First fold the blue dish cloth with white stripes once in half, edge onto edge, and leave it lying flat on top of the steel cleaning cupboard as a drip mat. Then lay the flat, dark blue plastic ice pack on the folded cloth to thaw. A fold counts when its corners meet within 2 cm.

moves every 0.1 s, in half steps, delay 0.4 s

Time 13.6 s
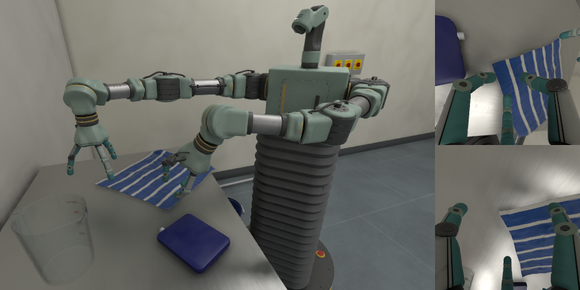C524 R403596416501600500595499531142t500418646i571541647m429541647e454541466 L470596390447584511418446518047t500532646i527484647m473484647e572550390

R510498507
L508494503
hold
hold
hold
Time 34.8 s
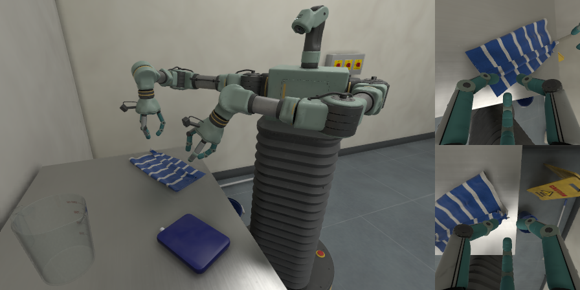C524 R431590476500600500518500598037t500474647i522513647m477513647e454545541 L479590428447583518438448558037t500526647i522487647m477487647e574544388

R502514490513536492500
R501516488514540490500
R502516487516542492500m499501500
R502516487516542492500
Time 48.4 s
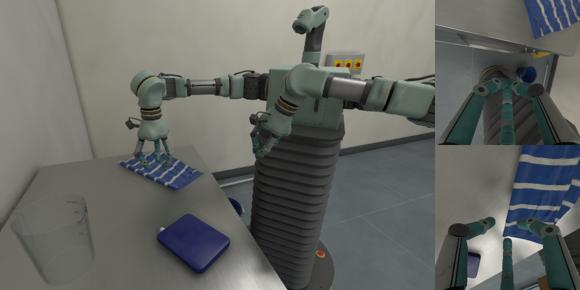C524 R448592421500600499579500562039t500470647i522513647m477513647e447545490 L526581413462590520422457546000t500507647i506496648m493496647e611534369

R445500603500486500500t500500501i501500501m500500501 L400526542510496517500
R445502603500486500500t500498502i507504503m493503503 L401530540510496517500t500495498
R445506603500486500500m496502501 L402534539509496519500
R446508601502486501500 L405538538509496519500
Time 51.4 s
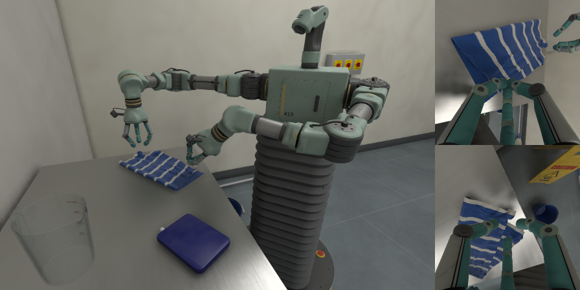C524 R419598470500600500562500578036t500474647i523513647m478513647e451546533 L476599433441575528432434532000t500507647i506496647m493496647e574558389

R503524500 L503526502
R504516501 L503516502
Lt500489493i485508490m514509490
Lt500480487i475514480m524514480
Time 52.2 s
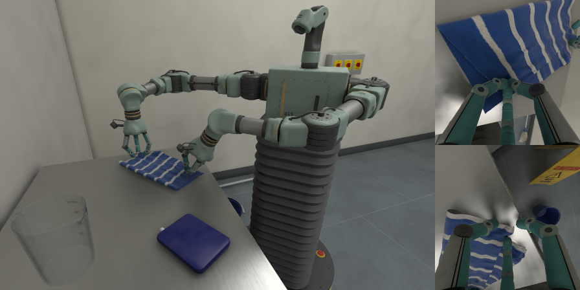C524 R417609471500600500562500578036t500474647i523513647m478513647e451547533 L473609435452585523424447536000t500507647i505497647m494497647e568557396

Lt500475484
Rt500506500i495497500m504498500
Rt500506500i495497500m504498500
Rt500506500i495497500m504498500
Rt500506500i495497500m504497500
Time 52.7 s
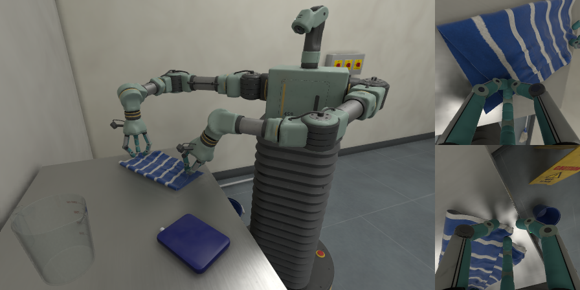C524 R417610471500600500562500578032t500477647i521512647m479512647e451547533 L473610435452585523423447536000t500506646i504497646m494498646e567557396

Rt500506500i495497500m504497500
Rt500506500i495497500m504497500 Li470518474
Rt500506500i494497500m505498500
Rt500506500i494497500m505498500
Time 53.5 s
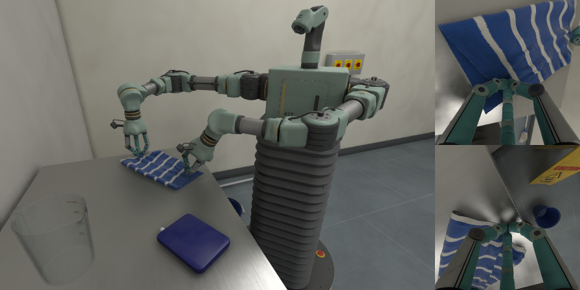C524 R417609471500600500562500578005t500492647i508505648m489507647e451547533 L473610435452585523424447536000t500506646i504497646m494497646e567557396

Rt500505498i495496497m503497498
Rt500515492i484490489m515491490
Rt500524486i474484479m526486481
Rt500529480i467480470m533481472
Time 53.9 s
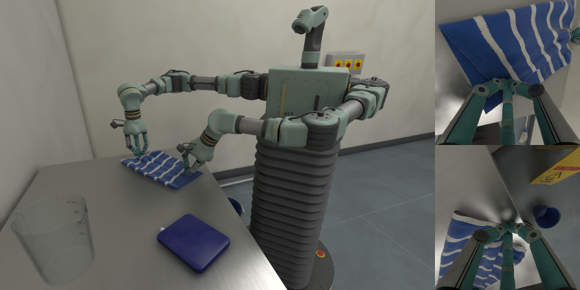C524 R417609471500600500562500578002t500493649i507505650m490506649e451547533 L473610435452585523424447536000t500506646i504497646m494497646e567557396

hold
Rt500528481
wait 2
R504490501m532480473 L504502501
R507484497 L507502497
R511474495 L510502497
R515468493500502500500 L512502494i470517474
R521460491500506500500 L513502492
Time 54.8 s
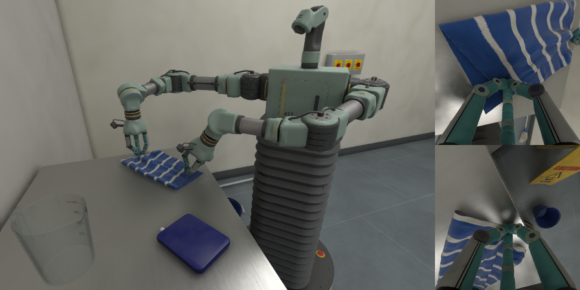C524 R417609471500600500562500578000t500495648i505504648m491507648e451547533 L473610435452585523424447536000t500506646i504497646m494497646e567557396

R526456491500510500500 L515502489
R526458491500510500500 L516502492
R522466493500510500500 L514502490
R515478496 L511502495
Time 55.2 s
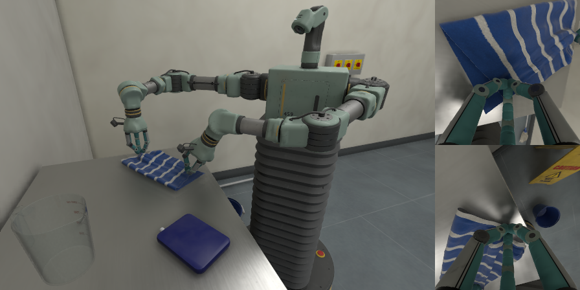C524 R418606470500600500562500578000t500495648i505504648m491506648e451546533 L474610435452585523424447536000t500506646i504498646m494498646e568557395

hold
hold
hold
R514496505500506500500 L508502496
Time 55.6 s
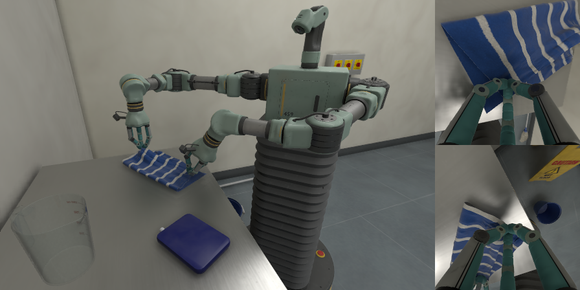C524 R422600469500600500567500574000t500495648i505504648m491506648e451546533 L476610433452584523424447536000t500506646i504498646m494498646e570558393

R526498511500512500500 L513502492
R537502516500518500500 L518502488
R539506520500522500500 L521502488
R538514522500520500500 L520502485
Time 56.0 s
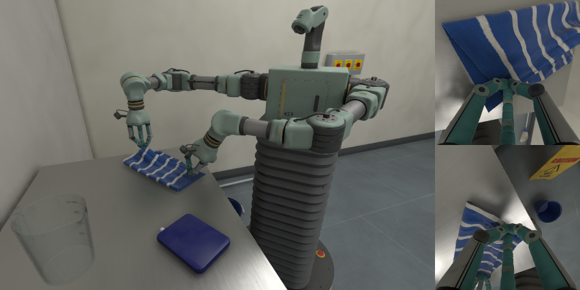C524 R422599469500600500567500574000t500495648i505504648m491506648e451546533 L476610433452585523424447536000t500506646i504498646m494498646e570558393

R534520521500518500500 L520502485
R528528520500516500500 L519502487
R520530517500514500500 L519502487
R514528515500512500500 L518502488
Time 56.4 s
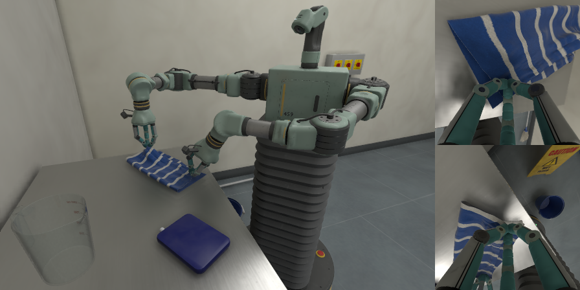C524 R428600472500600500576500565000t500495648i505504648m491506648e453545537 L478610431452584523424446536000t500506646i504498646m494498646e572558391

R511524512500508500500 L516502492
L512502494
hold
hold
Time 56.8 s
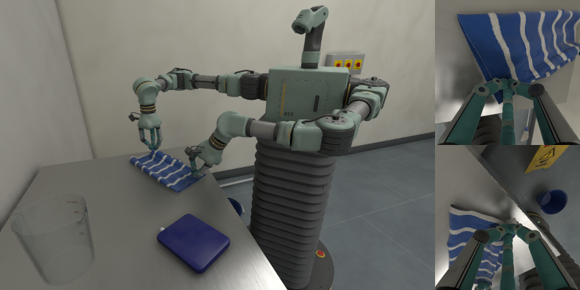C524 R432606474500600500581500559000t500495648i505504648m491506648e454546541 L481610429452584523424446536000t500506646i504498646m494498646e575558389

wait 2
R505496503t500527482i468480471m531481474
R507496507t500517488i478486481m523486482
R510494514t500499496i497497493m507495493
R510494517t500487500i509504498m496501499
R512490518t500488500i510505500m494503500
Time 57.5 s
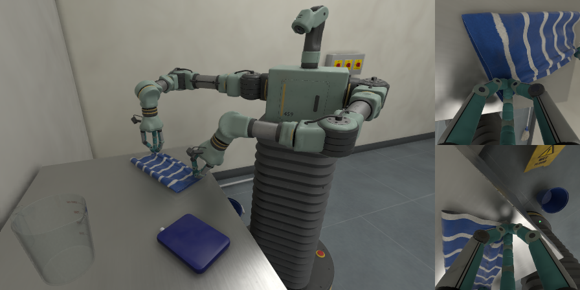C524 R432608475500600500582500557000t500495648i505504648m491506648e455545542 L482610429452584523424446536000t500506646i504498646m494498646e575558388

R510482517t500489500i511507501
R508464510t500497500i505503501
R504448505i501501500m499501500
R501436498
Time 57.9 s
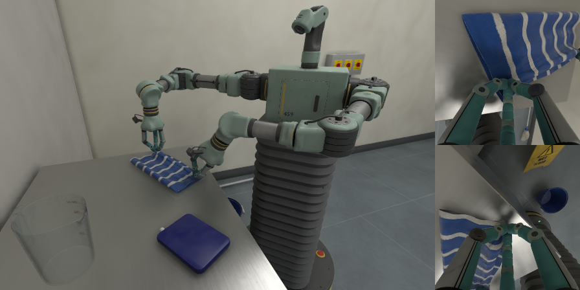C524 R433607477500600500582500557003t500491646i507503645m490505646e456545544 L482610429452584523424446536000t500506646i504498646m494498646e575558388

R498436496t500501500
R499452494
hold
hold
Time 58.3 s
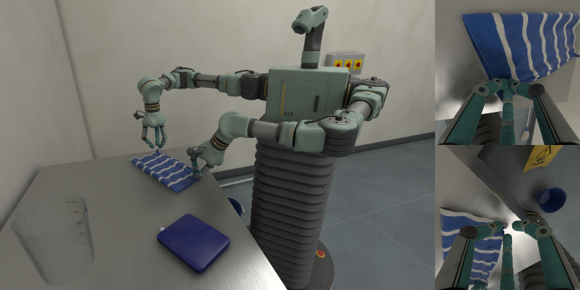C524 R434602479500600500582500557020t500482647i515509646m485509647e457544546 L482610428452584523424447536000t500506646i504498646m494498646e575558388

hold
hold
R504494483t500492500i507504500m493504500 L506484499
R508490464t500483500i515508500m485508500 L506464499
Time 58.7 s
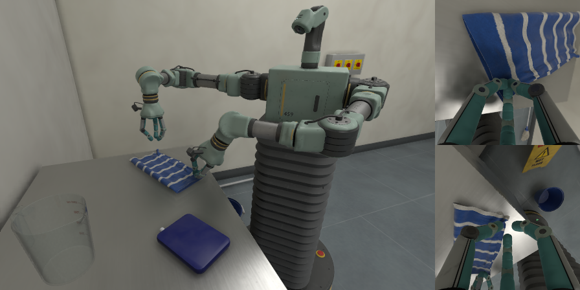C524 R434595478500600500582500557019t500483647i515509646m485509647e456544545 L482610428452584523424447536000t500506646i504498646m494498646e575558388

R513486433t500476500i521512500m479512500 L511428498
R518482408500502500500t500474500i524514500m477514500 L521404495
R527480389499504502500t500474500i524514500m476514500 L545394488500500497500
R531478380499506502500t500474500i524514500m476514500 L570400481496502495500
R537480377499508502500t500476500i524514500m475514500e471496382 L594416473494502491500t500478486i473516477m526515478e532452476
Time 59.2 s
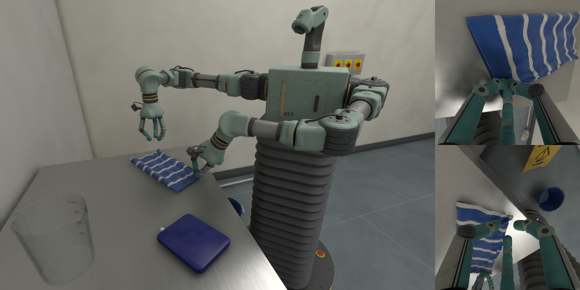C524 R434594475500600500582499557040t500471647i524514646m476514647e454544540 L482607428452585523423447536000t500506646i504497647m494497646e576554387

R542482378500508500500t500479500i519511500m481511500 L610432469494504488500t500484491i480512485m519511486e570442456
R545486380500508500500t500485500i514508499m486508499 L619448466493506485500t500491495i488507492m511507493
R550490381500508500500 L623454464492506484500t500497498i496502498m503502498
R554494384500510500500t500496499 L623462464492506484500t500497498
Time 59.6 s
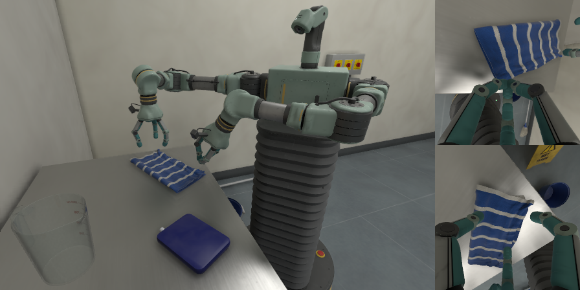C524 R438591457500600500583500555107t500438647i553531647m447531648e448546522 L489591426453586522423449537000t500506646i504497647m494497646e582543382

R559496385500510500500 L622466461492506484500i495502497m503503497
R560498386499510502500 L624474460492506484500t500497498i495502497m504503497
R563498386497508500500 L623478457490506483500
R563500386497508500500 L624482455490506483500
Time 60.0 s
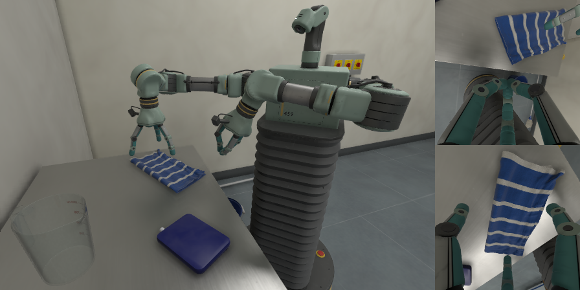C524 R445590436500600501586500551142t500419647i571541646m429541647e446544502 L509582420461590519420457542000t500507647i505496647m493497647e596533375

R562498387498508499500 L624484455492506484500
R562498387500508500500 L624486455492506484500
R562498387500508500500 L624486455493506483500
R563500386499508502500 L624486455493506483500
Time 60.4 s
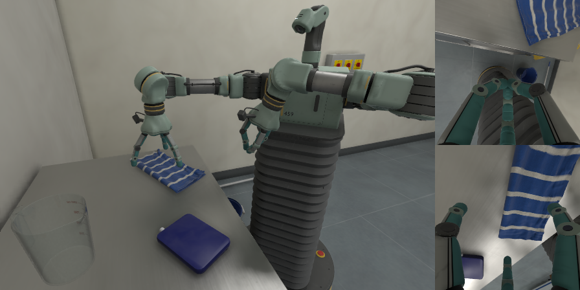C524 R453590419500600501588500547142t500418646i571541646m429541647e447545487 L527578413468594516418465546000t500508647i505496647m492497646e607527371

R562502387499508502500 L623486457492504484500
R562506387499510502500 L623486457490504483500
R560508386499510502500 L623486457490506483500
R559514388497508500500 L624486455490506483500
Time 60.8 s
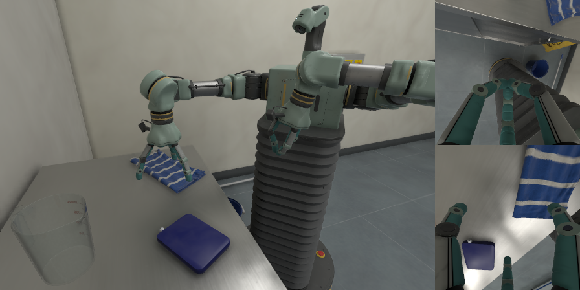C524 R463590399501600501590499543142t500418646i571541646m429541647e453545467 L548576405477597512417475550000t500508646i505496647m492497646e624522369

R557520388497508500500 L623486454492506484500
R553528393 L619486456492504484500
R549532400 L614488460492504484500
R537530419 L593490468492504487500
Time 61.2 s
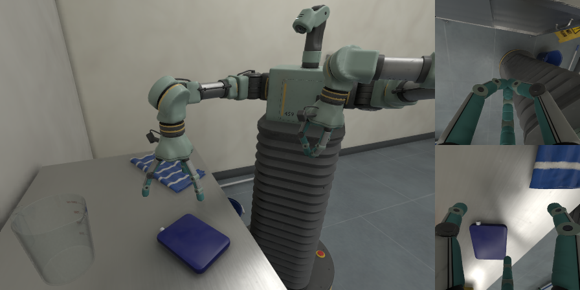C524 R474592377500600501593500537142t500418646i571541646m429541647e467544444 L571574396488599506417486554000t500508646i505496647m492497646e647517370

R527524441 L569492478495504489500
R515514469 L540492489
hold
L502496501498500499500
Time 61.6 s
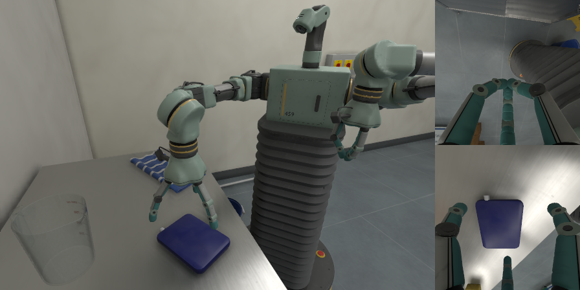C524 R483596359500600500594500534142t500418646i571541646m429541647e485545428 L591572388496600502418496557000t500508646i505496647m492497646e664515375

R499498504500500500500
hold
hold
hold
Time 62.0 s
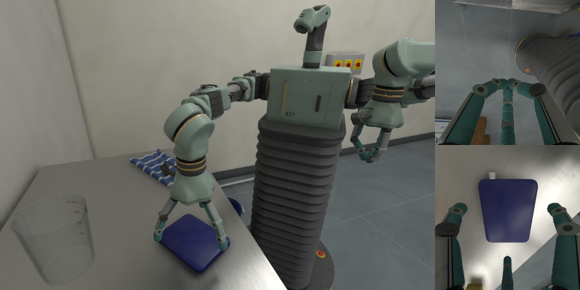C524 R486599352500600500594500534142t500418646i571541646m429541647e492545423 L598571386500600501418499558000t500508646i505496647m492497646e668515376

hold
hold
hold
R498498510 L496498502
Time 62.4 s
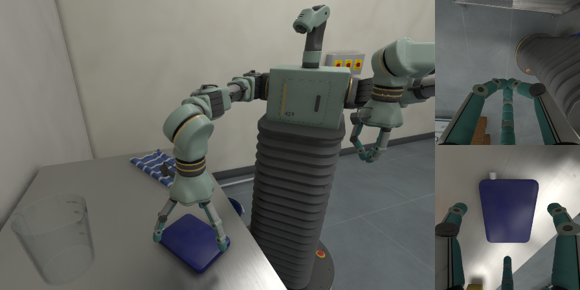C524 R486599352500600500594500534142t500418646i571541646m429541647e492545423 L598571386500600500418500558000t500508646i505496647m492497646e668515376

R496498512 L495498504
hold
hold
hold
hold
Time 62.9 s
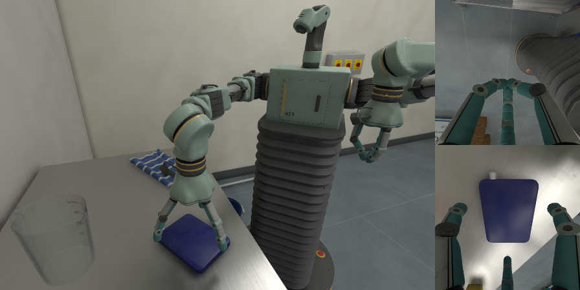C524 R486599353500600500594500534142t500418646i571541646m429541647e492545423 L598572386500600500418500558000t500508646i505496647m492497646e667515376

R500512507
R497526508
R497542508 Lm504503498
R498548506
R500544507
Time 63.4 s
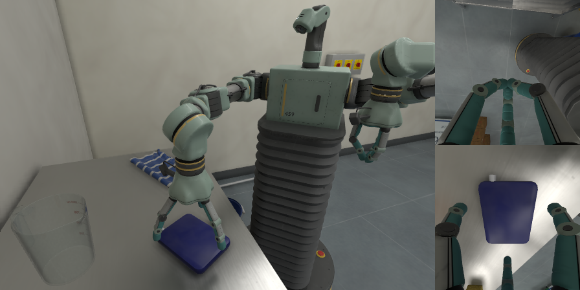C524 R485599353500600500594500534142t500418646i571541646m429541647e491545424 L597572386500600500418500558000t500508646i505496647m492497646e667515376

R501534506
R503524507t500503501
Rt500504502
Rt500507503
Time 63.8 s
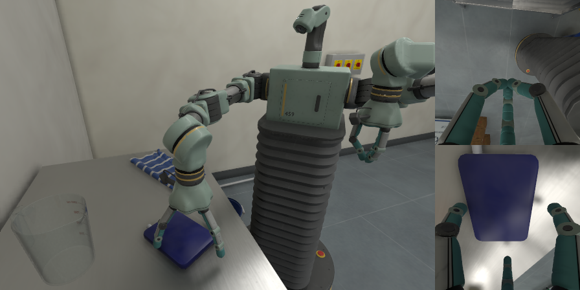C524 R485606353500600500594500534142t500417646i571541646m429541647e490549424 L597572386500600500418500558000t500508646i505496647m492497647e667515376

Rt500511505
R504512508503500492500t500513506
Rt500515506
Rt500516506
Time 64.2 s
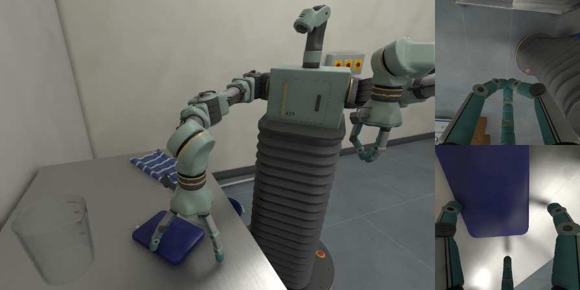C524 R484608353497600499594503534142t500410643i571541646m429541647e490551425 L598571386500600500418500558000t500508646i505496647m492497647e667515376

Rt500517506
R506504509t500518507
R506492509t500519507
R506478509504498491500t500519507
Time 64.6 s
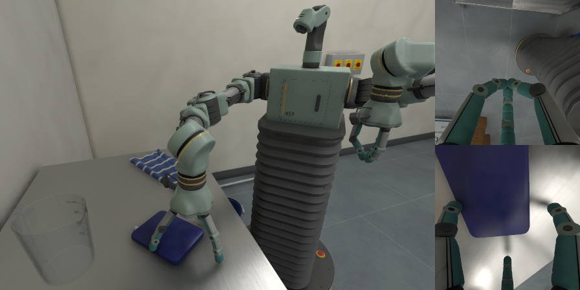C524 R484608353496600498594504533142t500411644i571541646m429541647e489551425 L598572386500600500418500558000t500508646i505496647m492497647e667515376

R500466510504496491500t500517505
R489464512503494492500t500512503
R475468514502492497500t500504501
R456478518501488498500t500491497
R439490521501486498500t500487496
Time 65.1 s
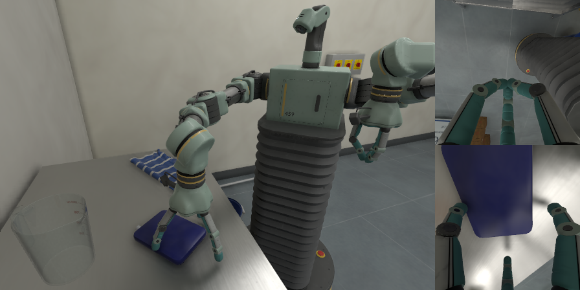C524 R484607353497600499594503534142t500421648i571541646m429541647e489550425 L597572386500600500418500558000t500508646i505496647m492497647e667515376

R433498522500486500500
R439500521500488500500t500494498
R459500517500490500500
R479498512
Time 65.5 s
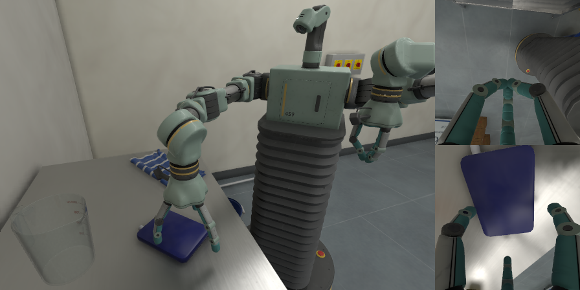C524 R480602355500600500592500539142t500426649i571541646m429541647e488546425 L598572386500600500418500558000t500508646i505496647m492497647e667515376

hold
hold
hold
hold
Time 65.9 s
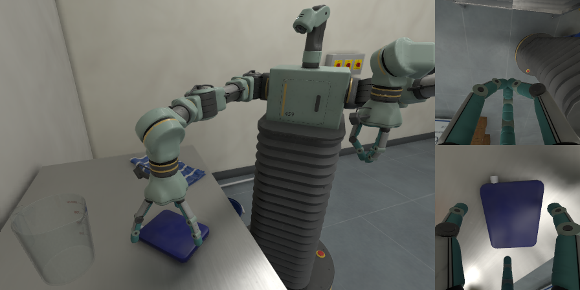C524 R470602357500600500589500545142t500418647i571541646m429541647e488546426 L597572386500600500418500558000t500508646i505496647m492497647e667515376

hold
hold
R505498506
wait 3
R510500510500496500500
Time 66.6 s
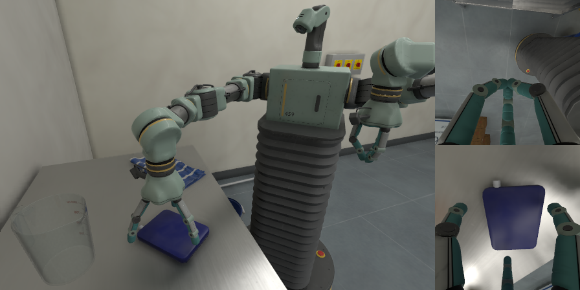C524 R469602357500600501589500546142t500418646i571541646m429541647e488545426 L597572386500600500418500558000t500508646i505496647m492497647e667515376

R517504514500494500500
R523512516500492500500
R520518517498494499500
R514524512e493532507
R507528507e503530500
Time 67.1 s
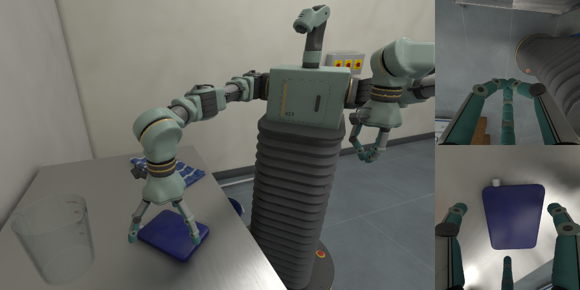C524 R470603357500600501588500547142t500418646i571541646m429541647e486546427 L597572386500600500418500558000t500508646i505496647m492497647e667515376

R502528504
R502524504
hold
R502504504
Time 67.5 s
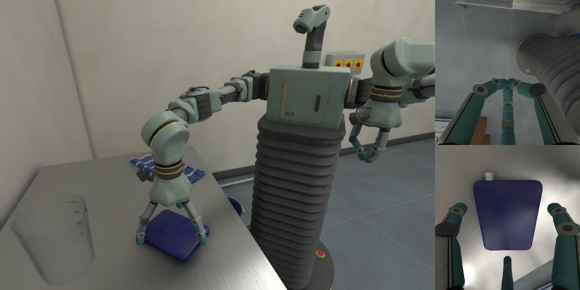C524 R473606359500600500587500550142t500418646i571541646m429541647e482550429 L597572386500600500418500558000t500508646i505496647m492497647e667515376

hold
hold
hold
hold
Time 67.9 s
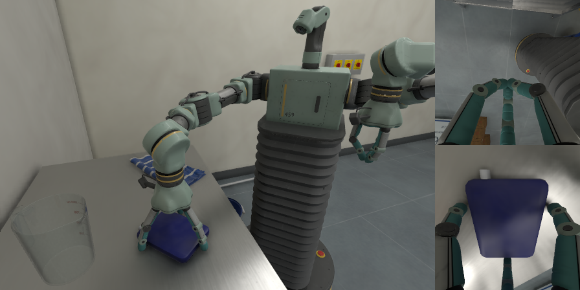C524 R473610359500600500587499550142t500418646i571541646m429541647e483552429 L597572386500600500418500558000t500508646i505496647m492497647e667515376

R499498504
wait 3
Rt500505500i496498500m504498500
Rt500513500i489494500m510494500
Rt500512500m510494500
Rt500510500i490494500m503498500 Lm505503497
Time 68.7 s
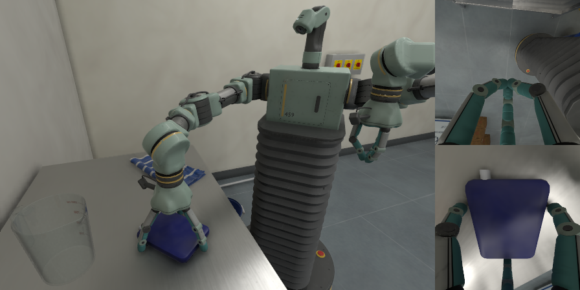C524 R473610359500600500587500550142t500418646i571541646m429541647e483552429 L597572386500600500418500558000t500508646i505496647m492497647e667515376

Rt500501502i495497502m504498502
R502496504t500508504i485490504m516491504
Rt500517504i474484503m528484503 Lm505503498
Rt500521503i471482502m529484502
hold
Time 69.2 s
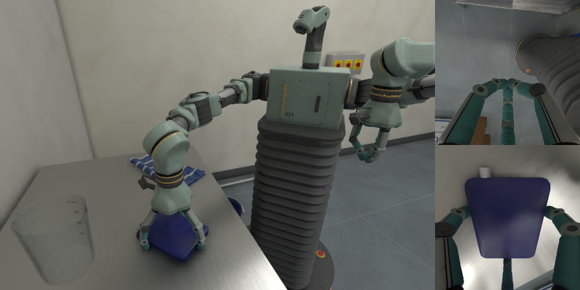C524 R473610359500600500587500550131t500427646i562537646m435537647e483552429 L597572386500600500418500558000t500508646i505496647m492497646e667515376

Rm527485502
hold
hold
R501486506
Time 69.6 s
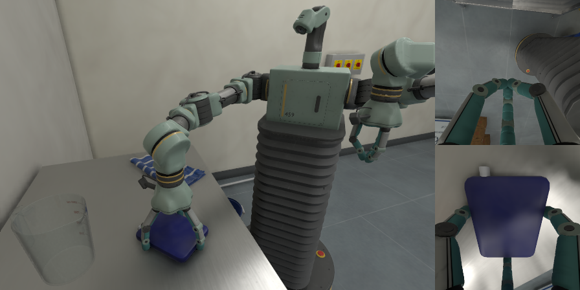C524 R473610359500600500587500550127t500428648i561536647m438535648e483552429 L597572386500600500418500558000t500508647i505496647m493497647e667515376

R501472506
R499446509500500500500
R497422515 Lm504503497
R494410537499504502500
R488418562500506500500 Li496502497
R479440593500508500500i472481501
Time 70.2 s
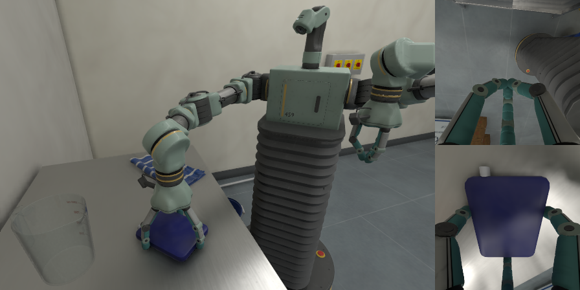C524 R473607359500600500587499550127t500428648i561536647m439535648e483551429 L597572386500600500418500558000t500508647i505496647m493497647e667515376

R473464615500510500500
R468482629500510500500
R469492635501510498500 Li495502498
R469494635501510498500
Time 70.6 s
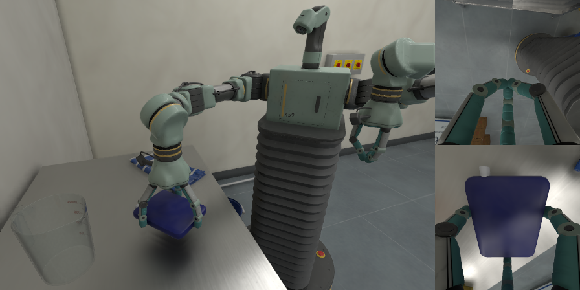C524 R471595367500600500588500547127t500428648i561536647m439535648e473544437 L598572386500600500418500558000t500508646i506496647m493497646e667515376

R471496636501510498500e438520616 Lt500496498e497500498
R469494635500510500500
R469494635502510501500
R467494633502510501500m526484502
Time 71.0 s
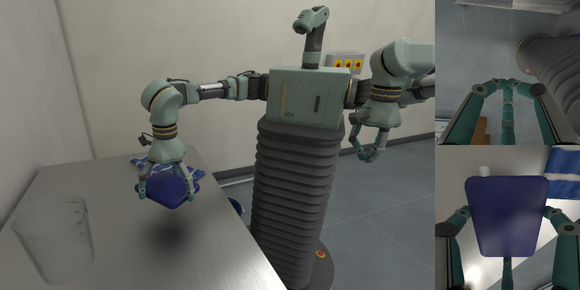C524 R466593388500600500591500542127t500427648i562535647m439535648e457546458 L597571386500600500418500558000t500508646i506496647m493497646e667515376

R468496632503510500500
R470496633501510498500
R470498630501510498500
R473504623i472480502
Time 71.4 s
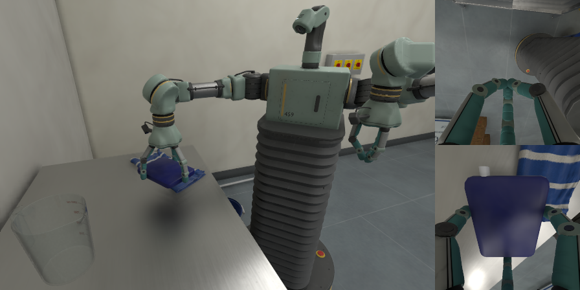C524 R460593410499600499593501537127t500427648i562535647m439535648e449548479 L597571386500600500418500558000t500508646i506496647m492497646e667515376

R477514606 Lm505503498
R485524573
R494530540
R498522513
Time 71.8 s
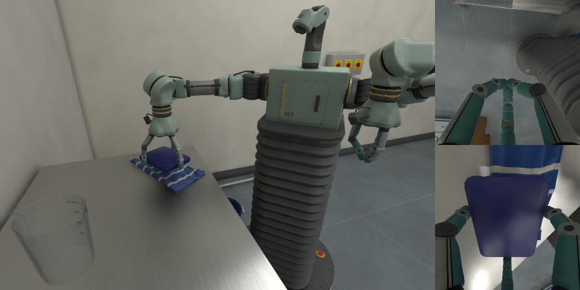C524 R455593430500600499595500532127t500427648i562535647m439535648e446548496 L597571386500600500418500558000t500508646i506496647m492497646e667515376

hold
hold
R503494502
hold
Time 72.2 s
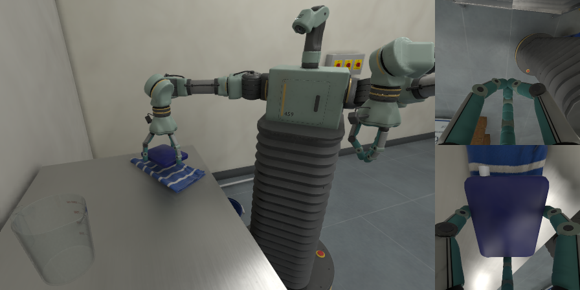C524 R452599442501600500595500531127t500427648i562535648m439535648e446550511 L597571386500600500418500558000t500508646i506496647m493497647e667515376

Rt501520502i472480501m525484502
hold
hold
R505492496
